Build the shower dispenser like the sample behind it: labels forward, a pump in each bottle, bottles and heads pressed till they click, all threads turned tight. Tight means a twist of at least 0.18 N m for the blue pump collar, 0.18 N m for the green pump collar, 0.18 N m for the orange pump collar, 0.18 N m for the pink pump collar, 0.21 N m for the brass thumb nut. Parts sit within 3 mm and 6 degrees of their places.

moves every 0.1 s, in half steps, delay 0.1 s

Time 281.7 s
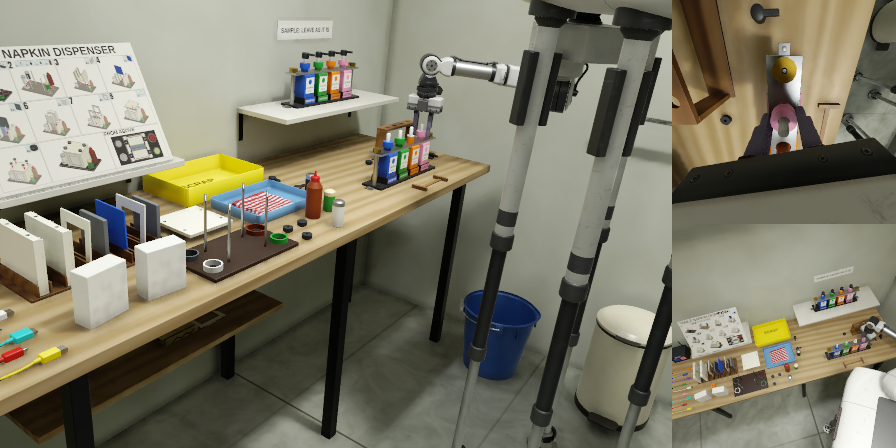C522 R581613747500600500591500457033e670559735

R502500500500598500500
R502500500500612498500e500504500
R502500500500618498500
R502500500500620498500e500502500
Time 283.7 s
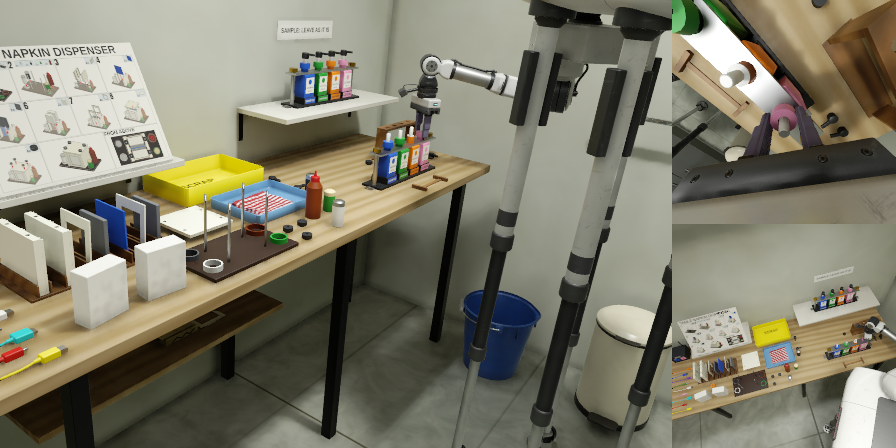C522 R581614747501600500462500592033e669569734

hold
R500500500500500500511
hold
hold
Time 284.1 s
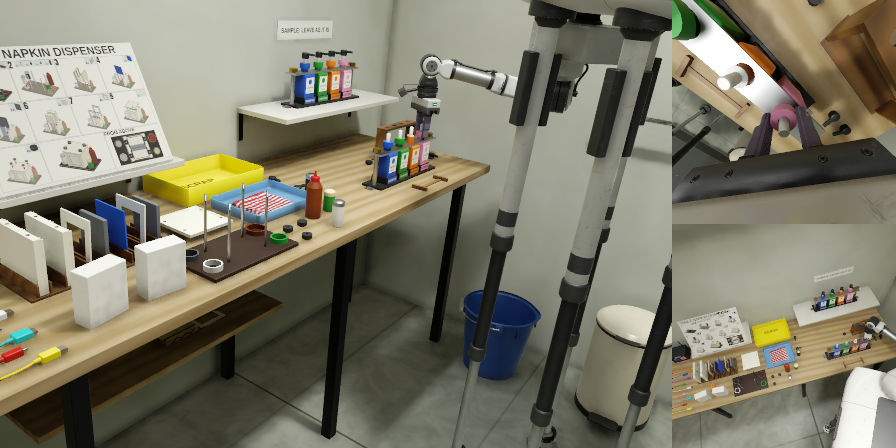C522 R581614747500600500462500593034e669569734

hold
hold
hold
R500500500500474500500
R500500500500442500500
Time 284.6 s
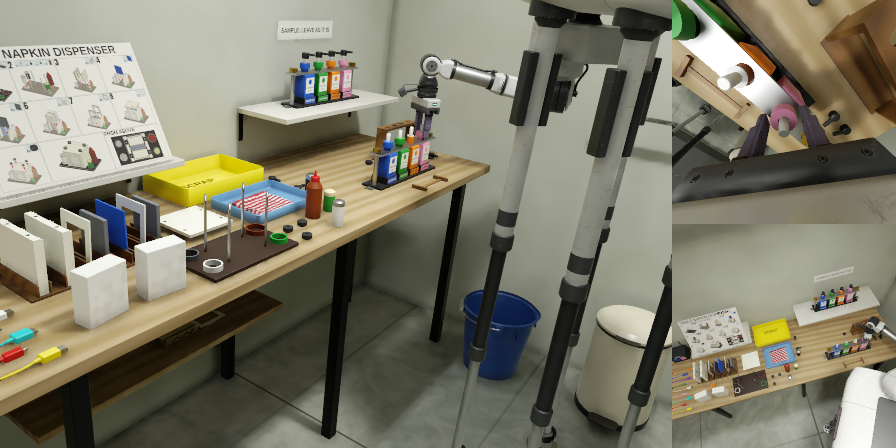C522 R581614747500600500456500590043e669569734

R500500500500414500500e500486502
R500500500500398500500
R500500500500388500500e500486502
R500500498500386500500
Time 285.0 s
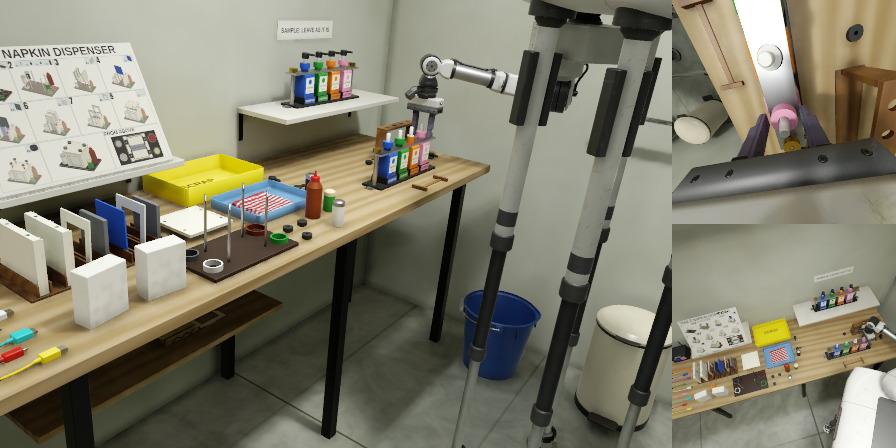C522 R581614747501600500409500540043e669566734

R500498500500386500500e500484502
R500500500500390500500
R500500500500406500500
R500500500498426500500e498490502
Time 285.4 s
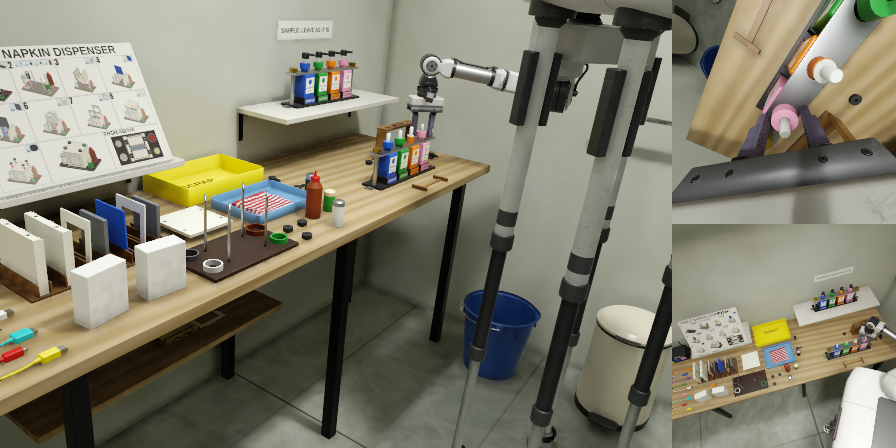C522 R581614747500600500404501472043e670564734

R500500500498456500500
R500500500500484500500
hold
hold
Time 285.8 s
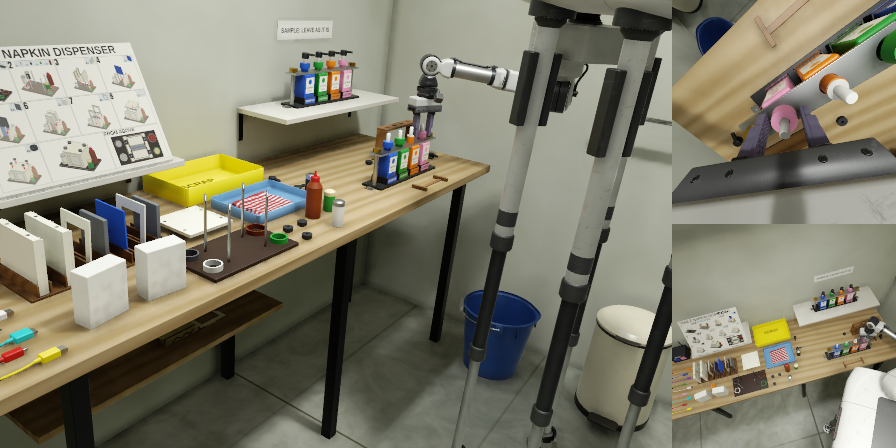C522 R581614747501600500415500448043e670563734

R500500500500500500460
R500500500500500500460
R500500500500500500460
R500500500500500500461
hold
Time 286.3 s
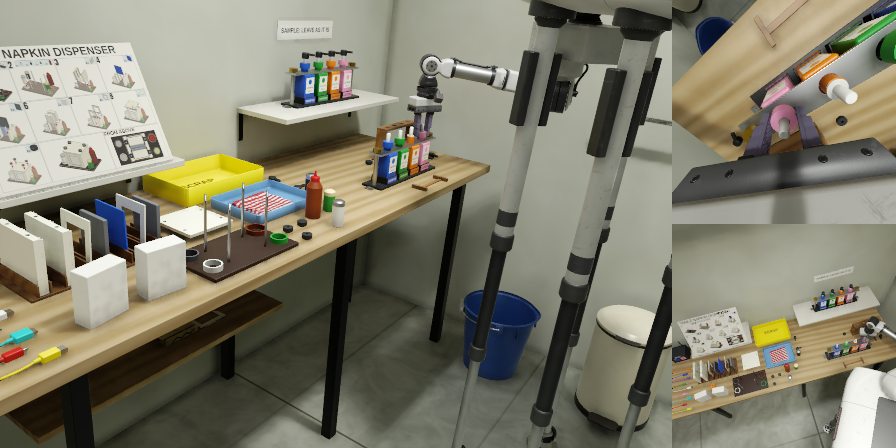C522 R581614747500600500415500448033e670563734

hold
R500500500500516500500
R500500500500542500500
R500500500500574500500
R500500500500598500500e498506500
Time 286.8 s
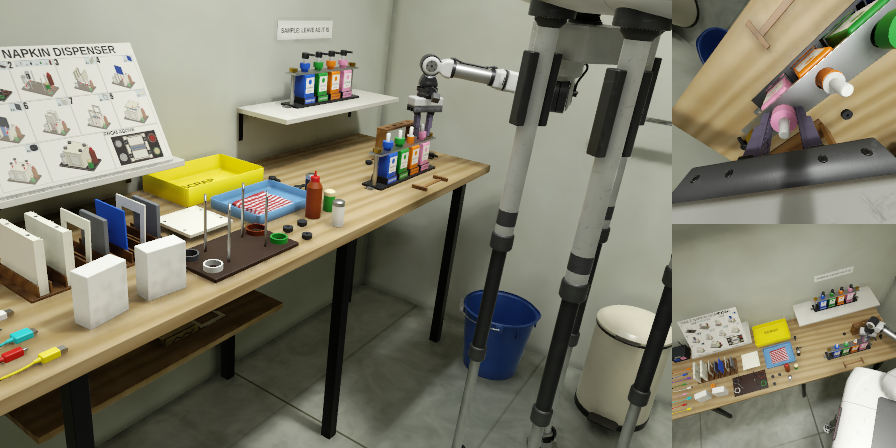C522 R581614747500600500406500465033e670564734

R502500500500612500500
R502500502500620500500
R502500502500620498500e496510499
R502500500500618498500
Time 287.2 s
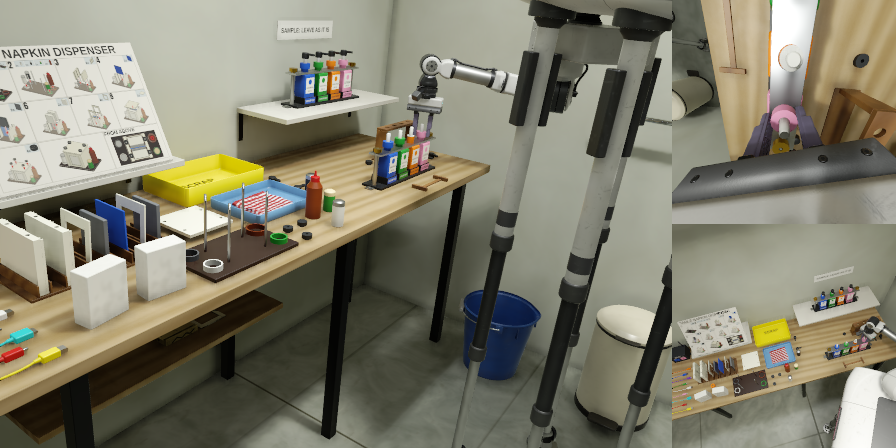C522 R581614747500600500413500550034e669567734

R502500500500610500500e500510498
R500500500500590500500
R500500500500562500500
R500500500500532500500
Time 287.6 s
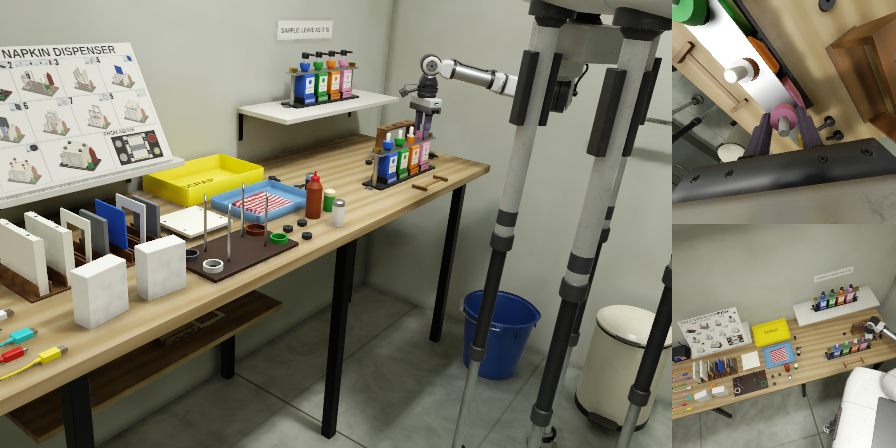C522 R581614747500600500459500591033e669569734

hold
hold
R500500500500502500510
hold
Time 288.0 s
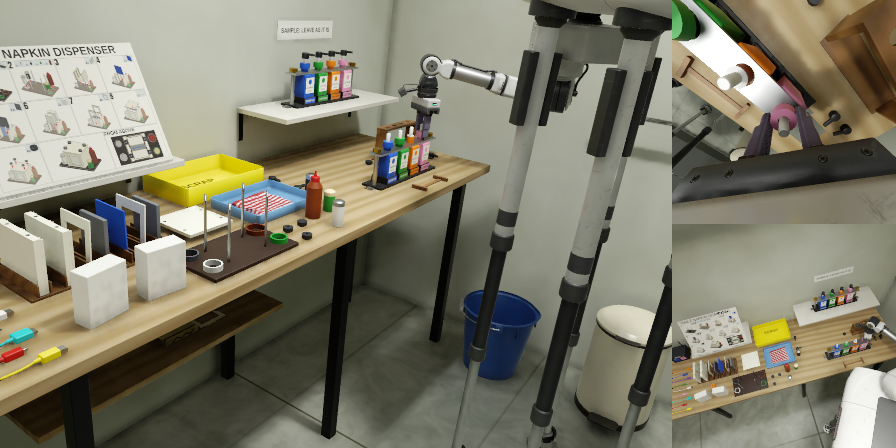C522 R581614747500600500463500593033e669569734

hold
hold
hold
hold
R500500500500472500500
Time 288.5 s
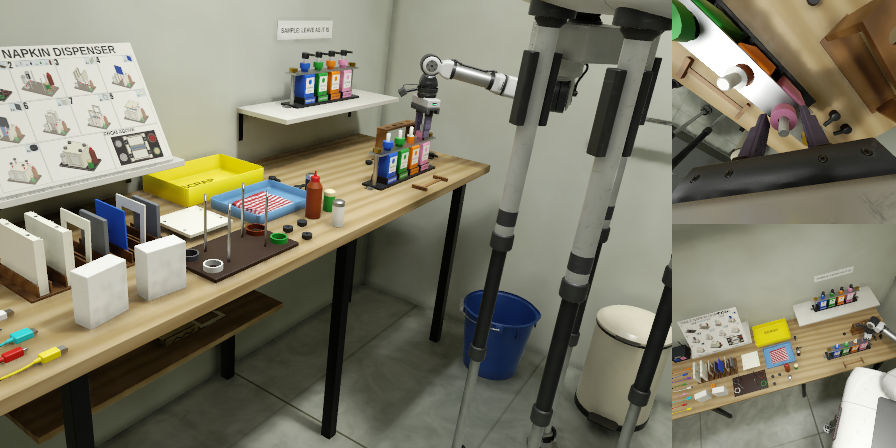C522 R581614747500600500464500593043e669569734

R500500500500444500500e500488502
R500500500500432500500
R500500500500436500500
R500500498500460500500
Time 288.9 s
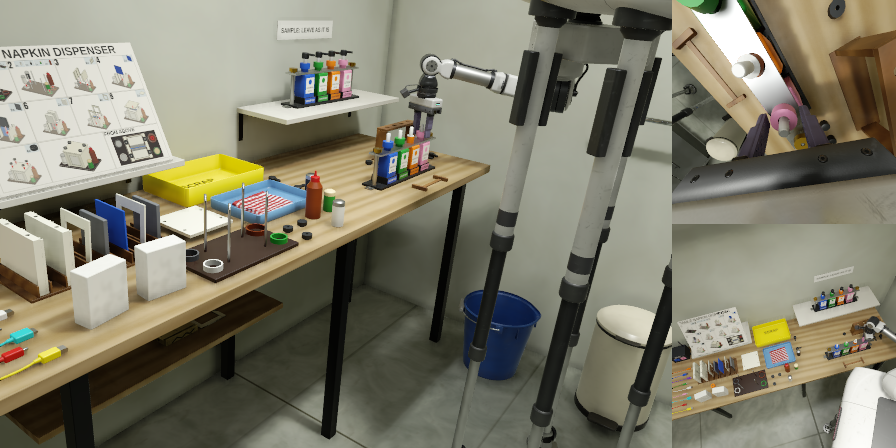C522 R581614747501600500432500573043e669568734

hold
R500500500500498500500
hold
hold
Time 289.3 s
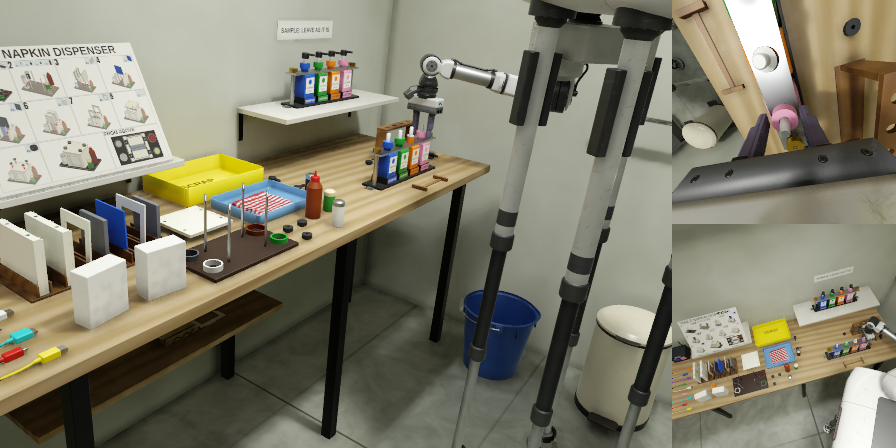C522 R581614747501600500423500564043e669568734

R500500500500500500460
R500500500500500500460
R500500500500500500460
hold
R500500500500500500465
hold
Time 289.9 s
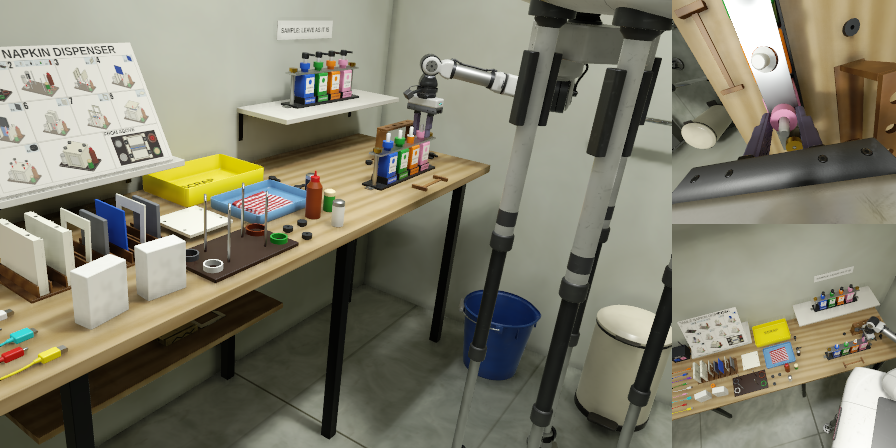C522 R581614747500600500423500564033e669568734

R500500498500506500500
R500500500500528500500e502496500
R500500500500554500500
R502500500500570500500
R500500500500568500500
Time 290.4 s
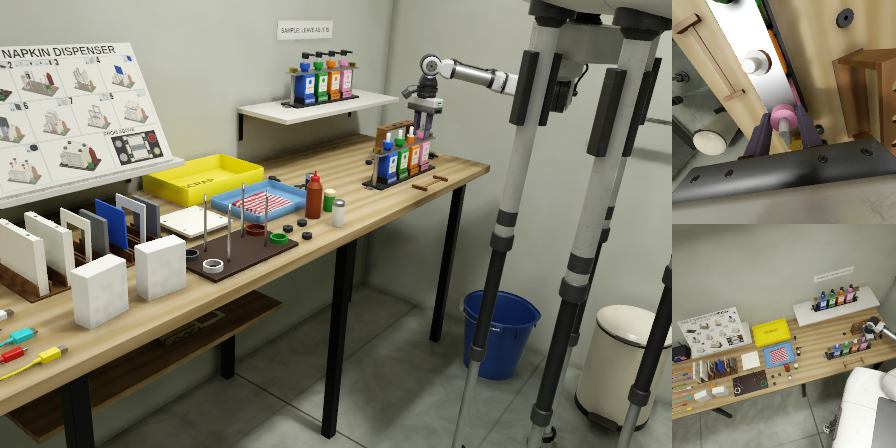C522 R581614747500600500441500581033e669568734

R502500500500544500500
R500500500500520500500
hold
hold
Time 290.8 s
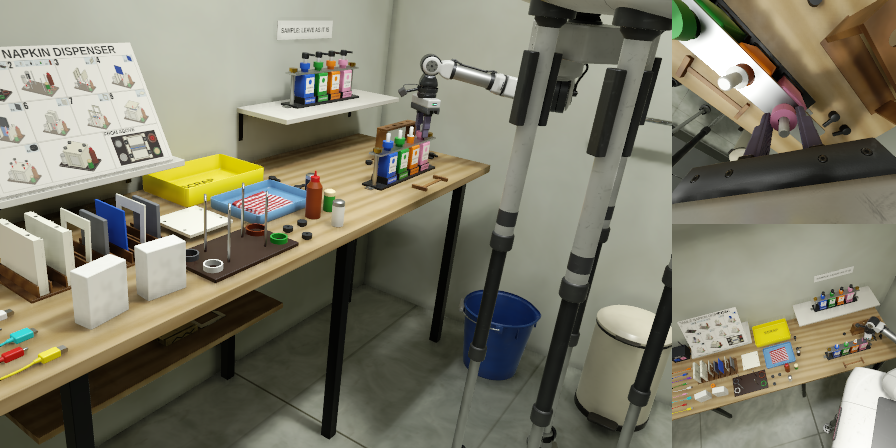C522 R581614747500600500463500593033e669569734

R500500500500502500510
hold
hold
hold
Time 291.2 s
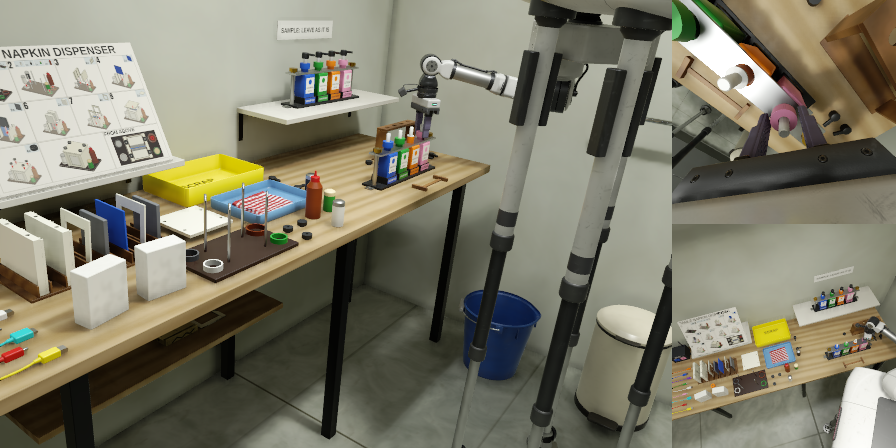C522 R581614747500600500463500593043e669569734

hold
hold
R500482500e497480504
R500460500e503454506
R500436498e501430508
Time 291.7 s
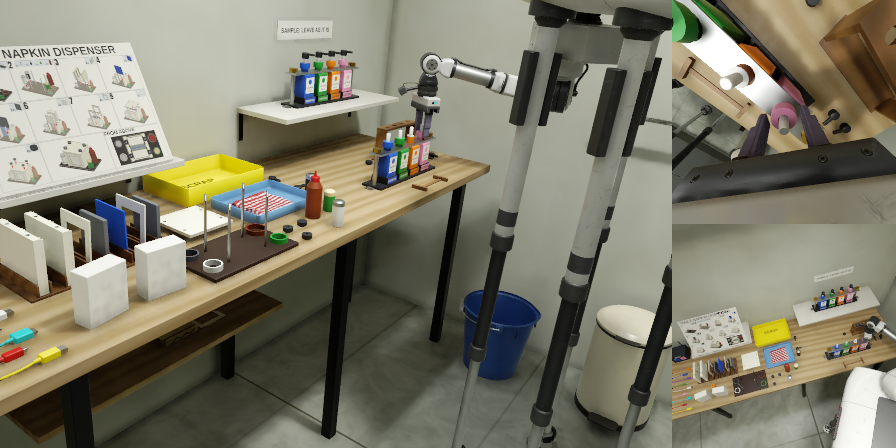C522 R581611747500600500464500593043e669568734

R500426498
R500436500
R500458500
R500480500
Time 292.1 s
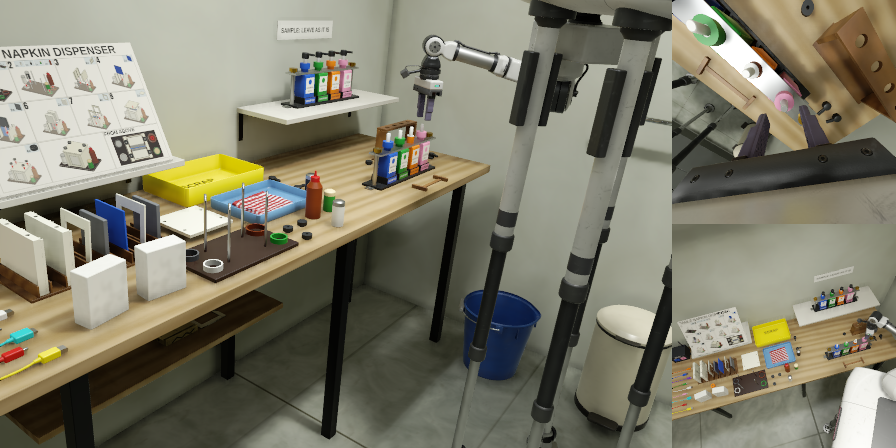C522 R581598747500600500464500593043e669557735

R500492500
Re504454499
Re504456499
hold
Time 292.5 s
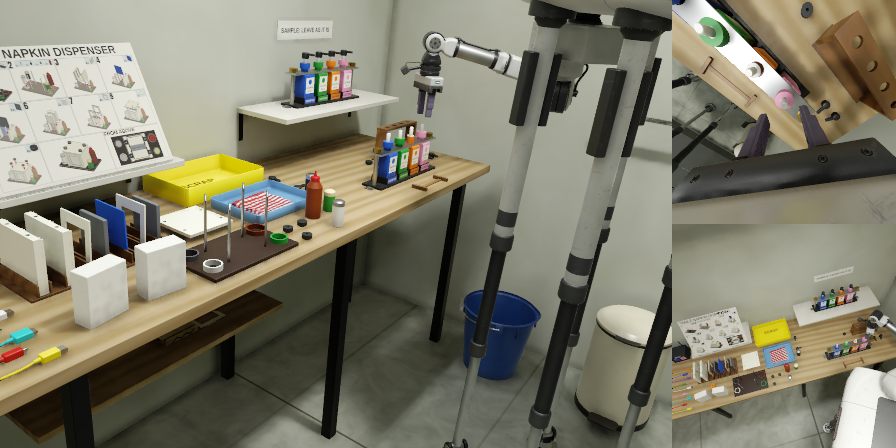C522 R581596747500600500464500593043e669554735

B499501500
B499502501
Re502466498 B498505502
Re502466498 B496510504
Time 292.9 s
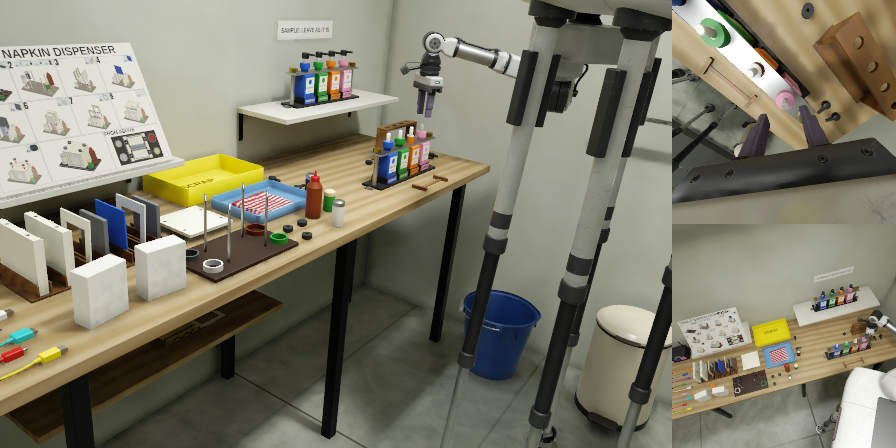C522 R580596746500600500464500593043e668554735

Re502466498 B494515506
Re502466498 B493519508
Re502466498 B492522509
Re502466498 B490525510
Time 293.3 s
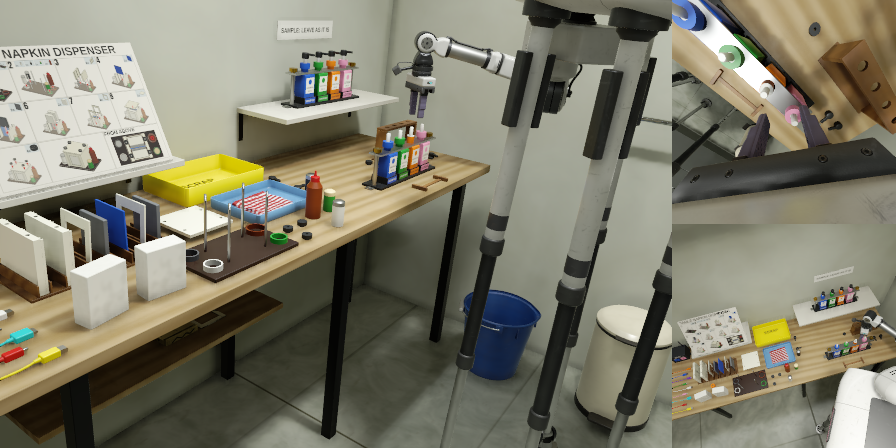C522 R570596739500600500462500592043e658554730

Re502466498 B489529511
B488532513
B486535514
B485537516
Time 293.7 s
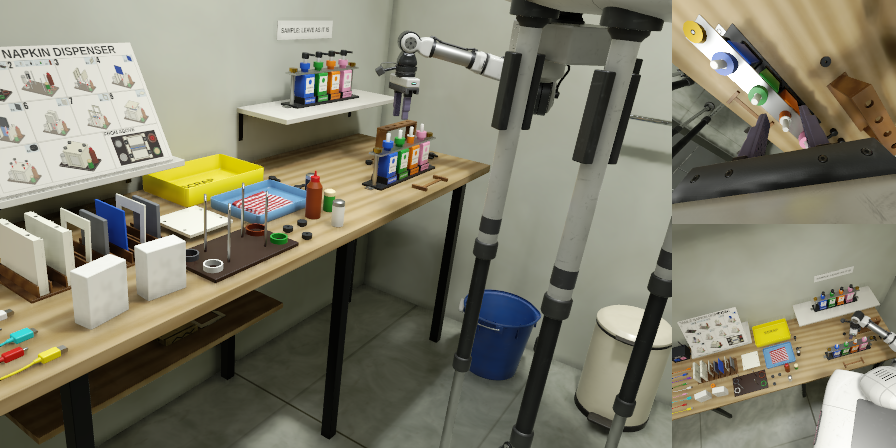C522 R556596728500600500459500591043e647554723

B484540516
B484542517
B483543517
B483544518
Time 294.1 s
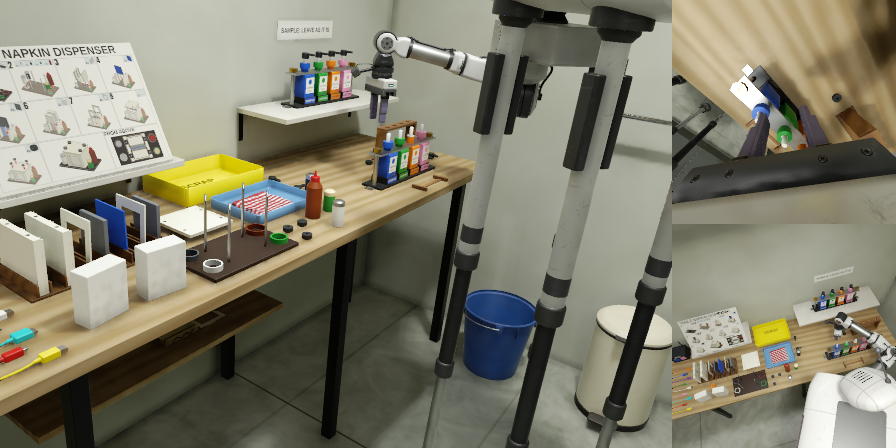C522 R536596710500600500454500589043e628554710

B482545519
B482545519
B482545518
B483545518
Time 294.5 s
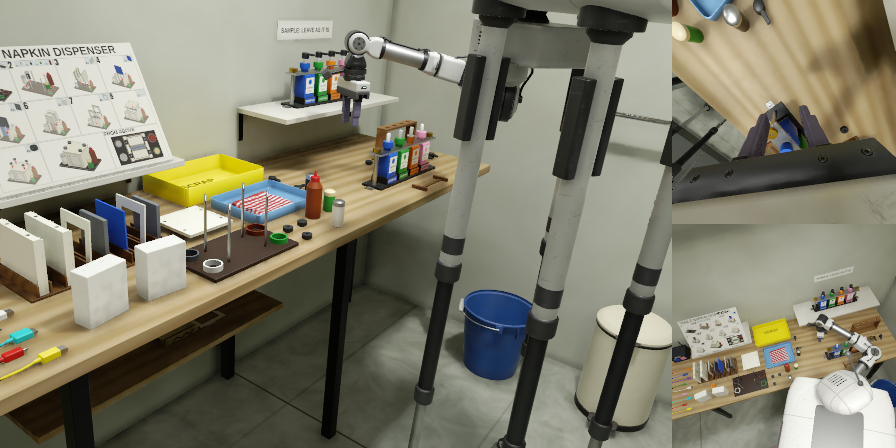C522 R514596690500600500450500586043e606554694

B483544518
B483543518
B483541517
B484539516
